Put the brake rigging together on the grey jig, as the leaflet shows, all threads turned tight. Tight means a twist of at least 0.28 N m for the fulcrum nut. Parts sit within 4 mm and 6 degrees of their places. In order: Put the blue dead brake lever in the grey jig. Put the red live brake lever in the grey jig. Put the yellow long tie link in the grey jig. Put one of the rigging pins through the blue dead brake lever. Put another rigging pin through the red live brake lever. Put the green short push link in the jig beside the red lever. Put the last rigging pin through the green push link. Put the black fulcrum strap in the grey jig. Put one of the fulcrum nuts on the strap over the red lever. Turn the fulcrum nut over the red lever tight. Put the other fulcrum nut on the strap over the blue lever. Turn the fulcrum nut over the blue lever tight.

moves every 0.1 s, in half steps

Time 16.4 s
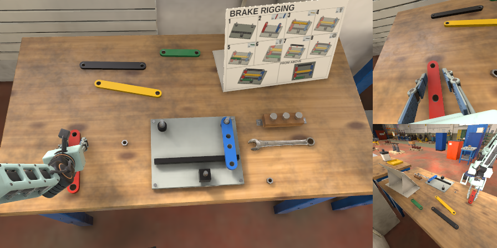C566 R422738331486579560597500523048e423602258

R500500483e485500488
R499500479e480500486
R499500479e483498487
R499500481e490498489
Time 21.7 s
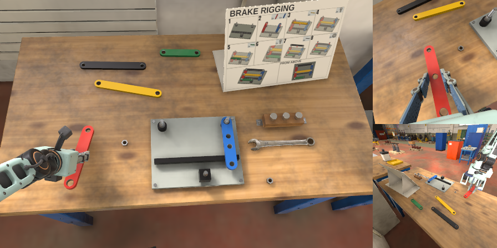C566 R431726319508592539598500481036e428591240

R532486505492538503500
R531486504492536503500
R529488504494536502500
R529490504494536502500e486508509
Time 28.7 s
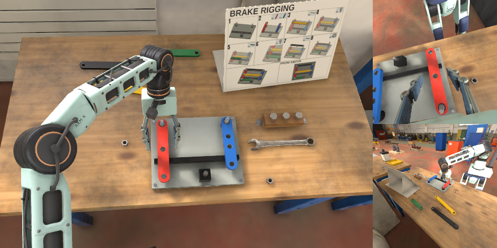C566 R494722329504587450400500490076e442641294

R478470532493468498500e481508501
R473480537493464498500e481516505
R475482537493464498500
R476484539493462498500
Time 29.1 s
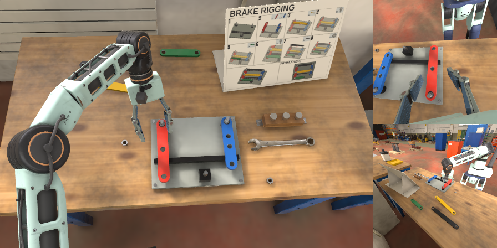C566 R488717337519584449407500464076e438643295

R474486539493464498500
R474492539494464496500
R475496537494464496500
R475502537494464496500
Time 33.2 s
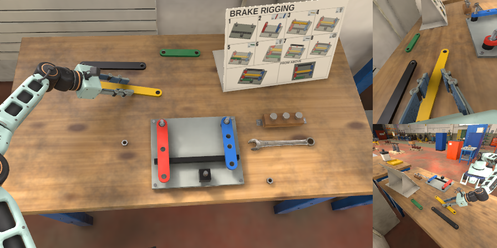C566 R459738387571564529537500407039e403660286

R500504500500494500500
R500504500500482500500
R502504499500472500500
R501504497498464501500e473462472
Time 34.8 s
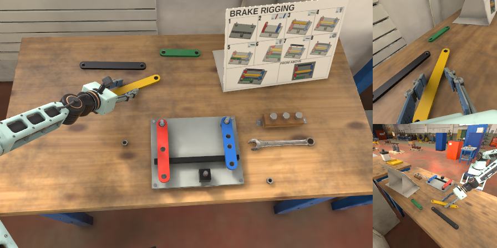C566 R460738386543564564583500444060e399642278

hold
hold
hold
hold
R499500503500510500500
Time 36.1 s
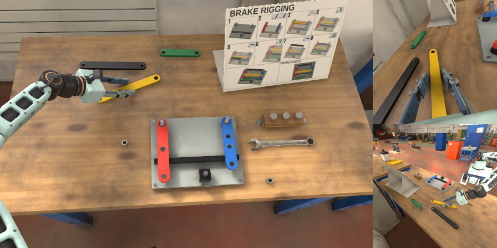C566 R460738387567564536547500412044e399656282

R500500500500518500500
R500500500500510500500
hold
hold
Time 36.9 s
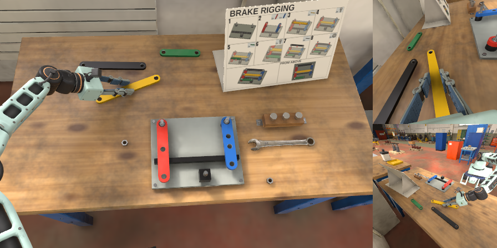C566 R460738387569564532542500409030e401659284

hold
hold
hold
hold
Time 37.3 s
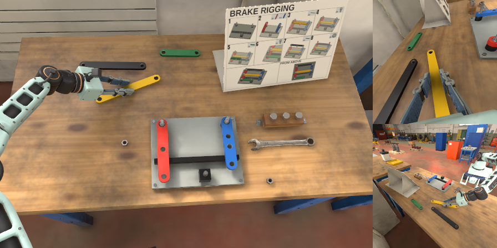C566 R460738387569565532542500409029e401659284

R503468497
R511438490500502500500
R533426469502506499500e492442479
R557442445502510499500e486446473
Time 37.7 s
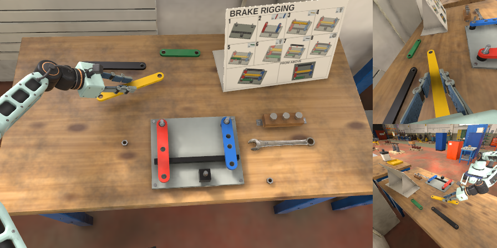C566 R465728382570565530539500408029e400650282

R567454433499512498500
R572454429499514498500
R572458429499516498500
R572462429499516498500
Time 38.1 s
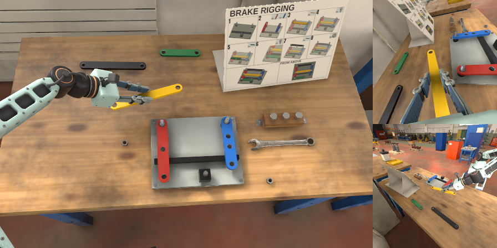C566 R480719367573565523530500405029e400639277

R573470426500514500500
R575478426500514500500
R575488426499516498500e506482493
R575496426499516498500e506490498
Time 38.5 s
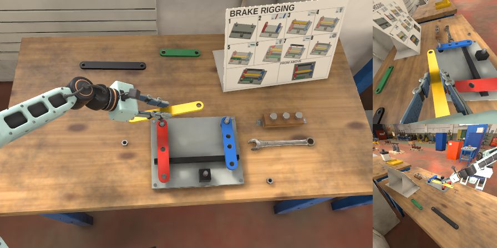C566 R497716351575565515520500402029e402631274

R576500423499514498500e511488500
R575500426500514500500e517488505
R573508426500514500500
R570514430499514498500
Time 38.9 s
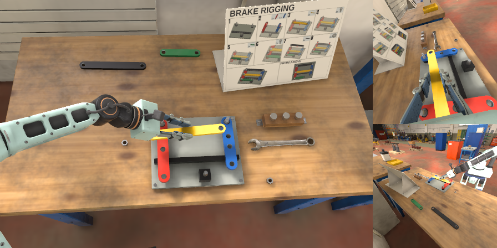C566 R513718335576565508510500401029e406629275

R553522447499512498500
R534526464
R515518482500504500500
R502504495500502500500
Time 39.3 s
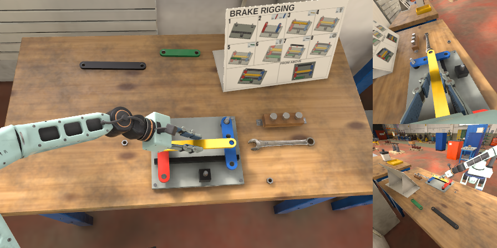C566 R520722328576565504505500400029e408631278

hold
hold
R499510498
R497522497499500498500
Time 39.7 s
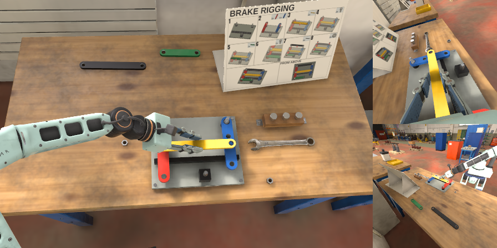C566 R520724328576565504505500400029e409631278

R497526499
R497520499
R499508498
hold
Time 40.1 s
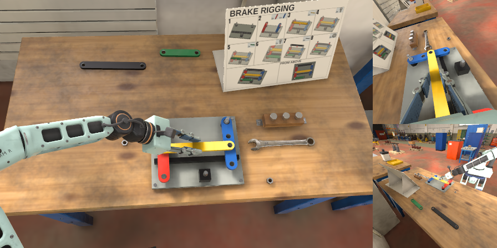C566 R520728328577564504505500400029e408635280

hold
R502502499500500500525
hold
hold
hold
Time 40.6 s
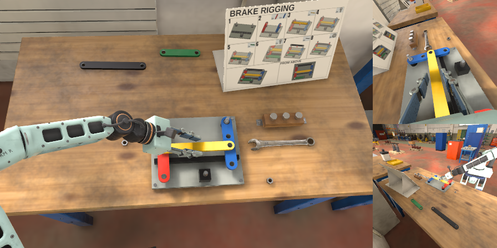C566 R520728328577564504505500400047e408635280

hold
hold
hold
hold
R505472502
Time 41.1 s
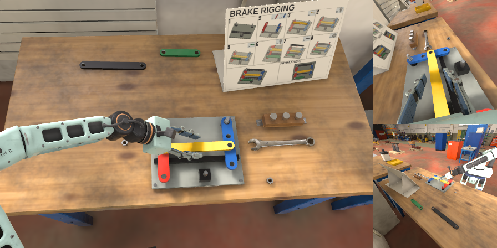C566 R520727328577564504505500400054e408635280

R517448506500496500490
R546450515500490500500
R575468526498486501500
R591478533500482500500
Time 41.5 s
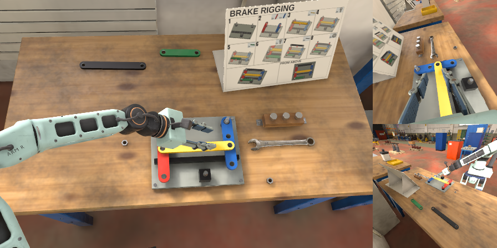C566 R532718332576564510513499401044e416627280

R593482532502482499500
R590486531502482499500
R591490533500480500500
R591492533500480500500
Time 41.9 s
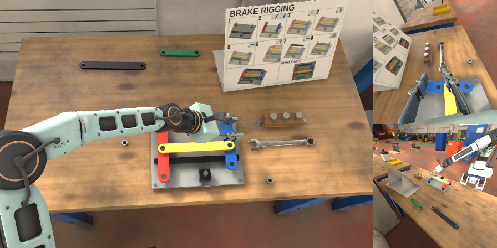C566 R553715339574564520527499404044e436623284

R591492533502480499500
R591496533503480501500
R591500533501480502500
R593504532500480500500
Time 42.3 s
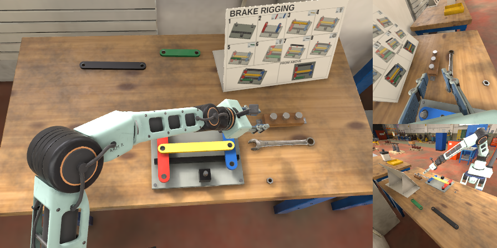C566 R573714346570565530540499408044e459621284

R591508533502480499500
R588510532503480501500
R583512529503482501500
R566518523502486499500
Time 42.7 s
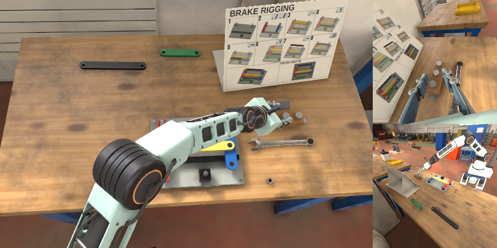C566 R592716352566564539551500414044e485625279

R542526516502490499500
R518520508
hold
R498502501500498500500
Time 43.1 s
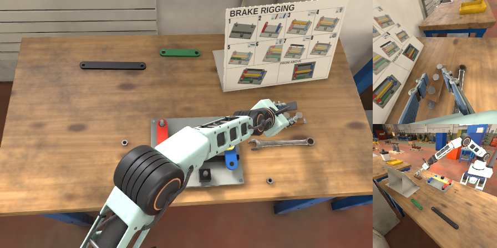C566 R596719354565564542554500416044e492629278

hold
hold
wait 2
R499500503
hold
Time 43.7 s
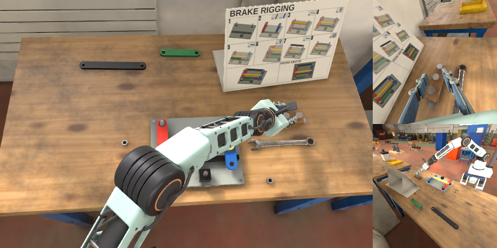C566 R596720354564564542555500416044e493629277

hold
hold
R511520507500500500492
R520538514
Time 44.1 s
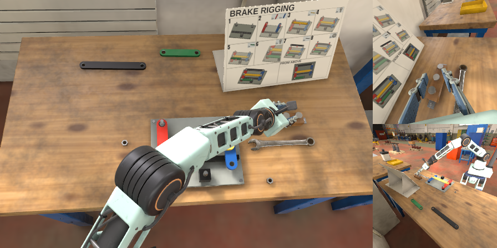C566 R596721355564564542555500416044e494631278

R517544513
R507534508
R501516502
R500506500
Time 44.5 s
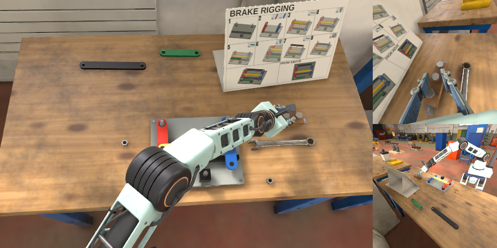C566 R599728357564564542555500416036e496637280

hold
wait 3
R502500499
hold
hold
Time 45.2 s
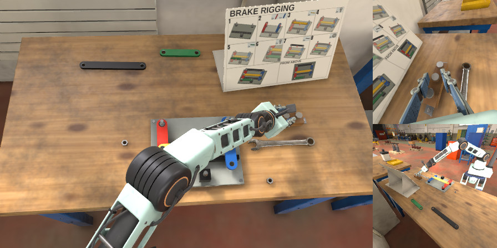C566 R599728357564564542555500416036e496637280

hold
R500500500500500500464
hold
hold
hold
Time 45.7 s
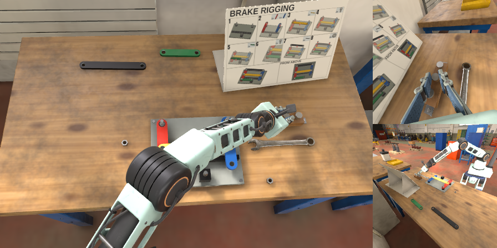C566 R599728357564564542555500416023e496637280

hold
hold
hold
hold
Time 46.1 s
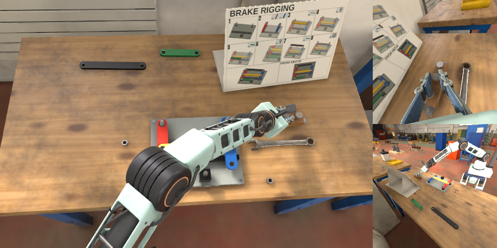C566 R599728357564564542555500416022e496637280

hold
hold
R500480500
R499458498
R497442497
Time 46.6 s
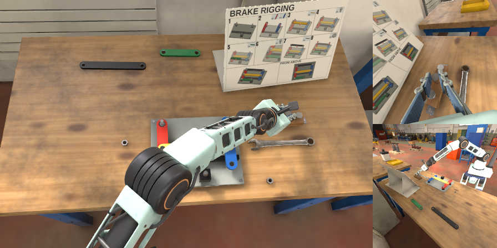C566 R599723356564564542554500416022e496634279

R489442493501496502500
R463444481500488500500
R439452463500482500500
R420470455500478500500
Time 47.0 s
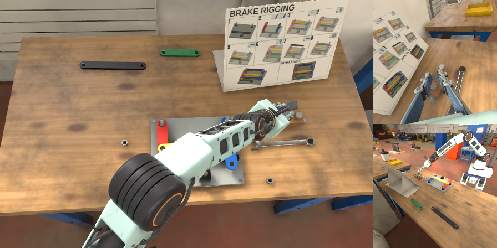C566 R589711351560563548562500422022e493620271

R416488452498474501500
R414496451498474501500
R414496453499474503500e486444443
R412498451499474503500e491450440
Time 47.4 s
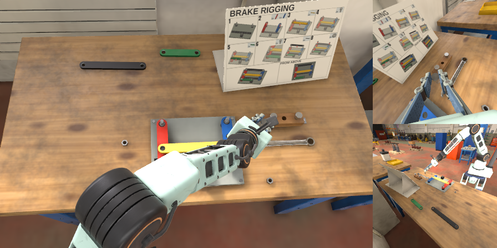C566 R570710340550564559576500435022e486607261

R414500451499474503500
R414502452500474500500
R418508456500474500500
R438518463499480503500
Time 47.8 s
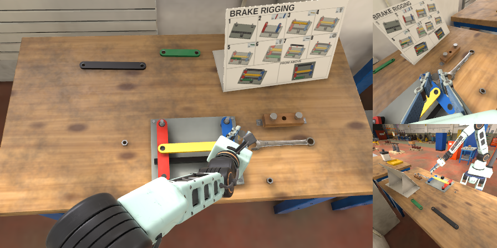C566 R552711330538564567587499451022e482598251

R459526475499486503500
R479520489
hold
hold
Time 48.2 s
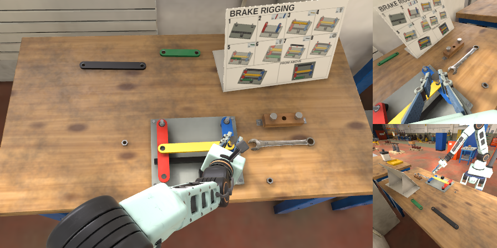C566 R549714327535564568589500454022e482598250

hold
R501512502
R499522503
R499524503
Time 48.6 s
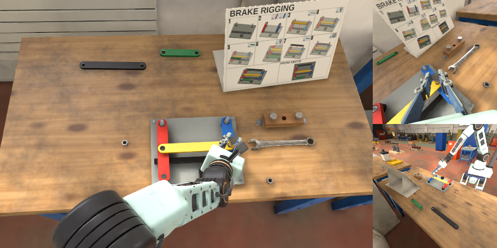C566 R548717328535564568589500455022e483599252

R500520500
R501516497
R500516500
R500510500
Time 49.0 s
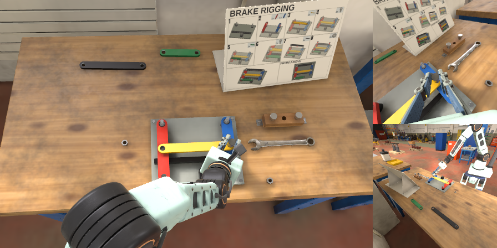C566 R549721328535564568589500454022e484602255

hold
hold
R500510500
R500520500e510510509
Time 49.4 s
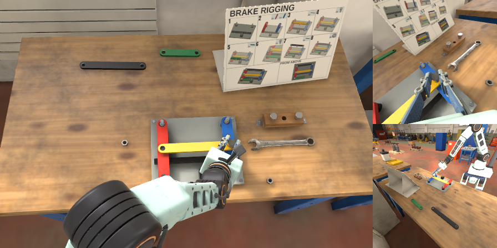C566 R549722328535564568589500454022e484602256

R500524500e513514512
R500522500
R500514500
hold
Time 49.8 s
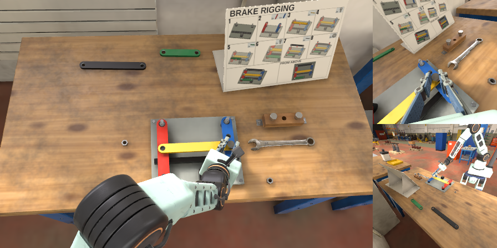C566 R549725328535564568589500454022e486605258

hold
R499504498498500501517
hold
hold
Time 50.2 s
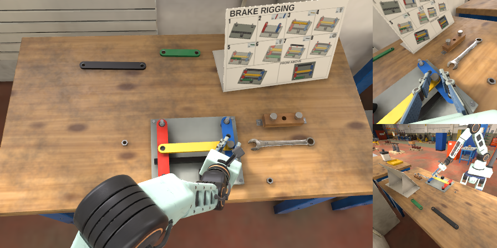C566 R549726328535564568589500454037e486605258

hold
hold
hold
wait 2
R506472504
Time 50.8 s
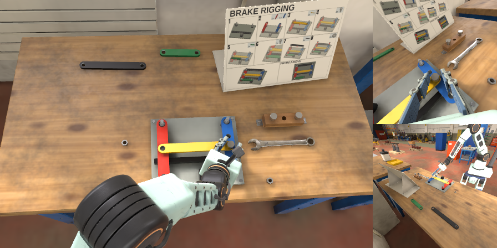C566 R549725328535565568589500454039e486605258

R519446510500502500504
R551448522502506499500
R581472534504510499500
R597486543504512499500e540530511
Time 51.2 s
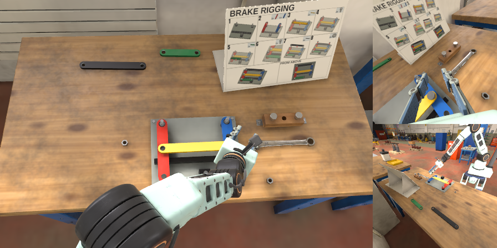C566 R562716334539563567586500450044e488603255

R597490543503512497500e545536513
R599492543503514497500
R599496543506514498500
R599500545505512496500
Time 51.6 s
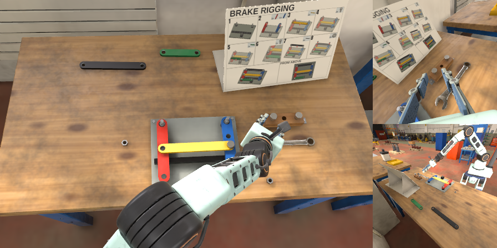C566 R583715343546561565581500442044e498612258

R597504543505512496500
R595508544503512497500
R592514543503512497500
R575522530504510499500
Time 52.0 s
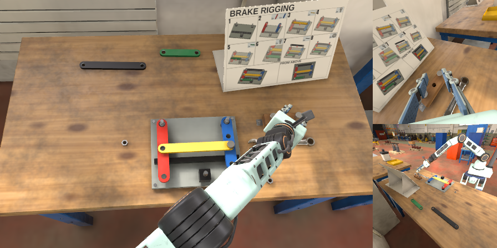C566 R603717353553559561576500435044e511627259

R550528520504506499500
R528518511
hold
hold
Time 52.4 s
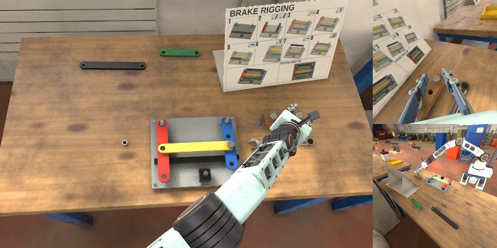C566 R608720354554558561575500433044e517635258

hold
R508518510500500500492
R514536516
R512544510
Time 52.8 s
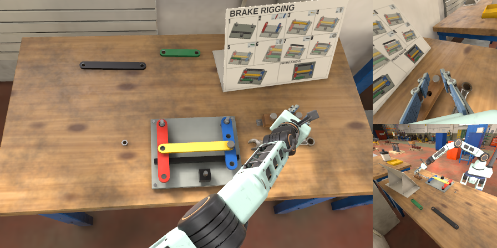C566 R610725356554558561575500433036e519639259

R505532507
R501516504501500497500
hold
hold
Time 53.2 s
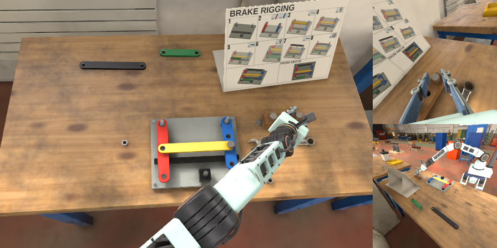C566 R611728357555557561575500433036e517643263

hold
R500500500500500500464
hold
hold
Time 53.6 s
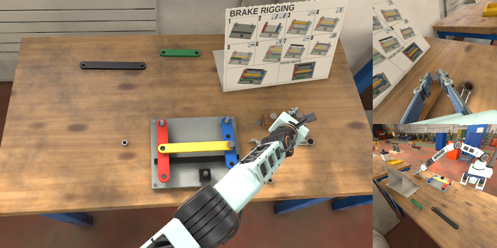C566 R611728357555557561575500433024e517643264

hold
hold
hold
hold
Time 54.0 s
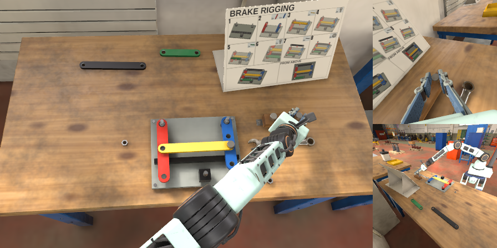C566 R611728357555557561575500433023e517643264

hold
R500480500
R497458499
R490440497499502503500
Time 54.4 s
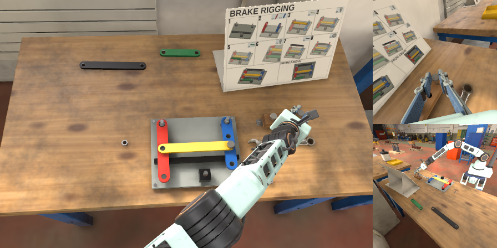C566 R610723357555557561574500433023e518640261

R476438494496504506500e512458451
R446450486491506510500
R413466478486508514500
R399476473484512514500
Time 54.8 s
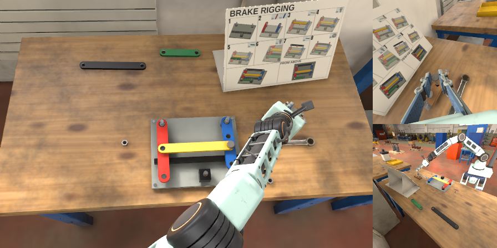C566 R597712353554566553570500429023e515627254

R396484472484514514500
R399488473488514513500
R399490473490512512500
R396490472491512512500
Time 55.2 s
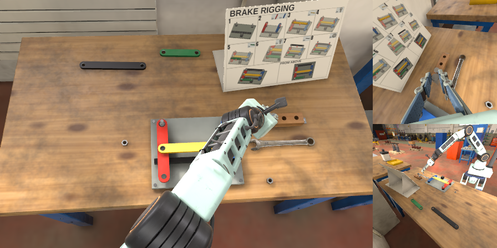C566 R574709347552574543563500423023e501612254

R393492471493514509500
R396494472494514507500
R396496472495514504500
R396496472499514503500
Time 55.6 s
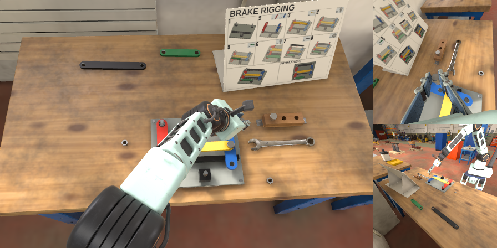C566 R552708341553577535556500417023e486602254

R394498473500514500500
R397500474501514497500e438476495
R399504473502516495500
R398506471504514492500
